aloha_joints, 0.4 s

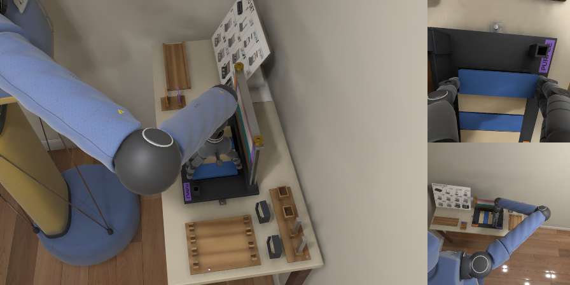R joints 88 54 -121 111 -60 -12 -32, 620 -369 905, -1 0 -100, -100 7 1, 152, tips 0 -91 177, 15 86 179, -15 86 178. Torso joints 907. Base. Camera 455 -1075 2066, 13 57 -81, 97 -22 0
[1.542, 0.950, -2.112, 1.934, -1.055, -0.206, -0.567, 1.00, 0.000, -0.091, 0.177, 0.015, 0.086, 0.179, -0.015, 0.086, 0.178, 0.907, 0.000, 0.000, 0.000]

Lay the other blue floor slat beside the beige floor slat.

[1.533, 0.946, -2.112, 1.929, -1.048, -0.211, -0.569, 0.92, 0.000, -0.067, 0.183, 0.015, 0.069, 0.183, -0.015, 0.064, 0.183, 0.907, 0.000, 0.000, 0.000]
